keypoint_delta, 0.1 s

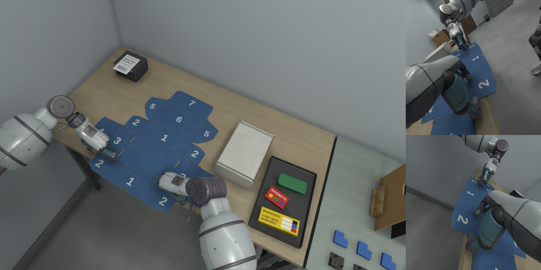R -49 977 364, -11 99 7, -82 -13 56, 35, tips 23 20 139, 24 95 140, 9 54 93. L -318 977 515, 12 99 -5, -90 13 41, 34, tips 25 -20 138, 24 -95 140, 8 -54 93. Base. Camera 987, 7 84 54, 100 -8 0

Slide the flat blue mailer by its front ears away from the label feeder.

R508502493486498510508502491t501504500i500500500m500500499 L504501478515498493489502509t501494498i500499500m500499500 B500500500
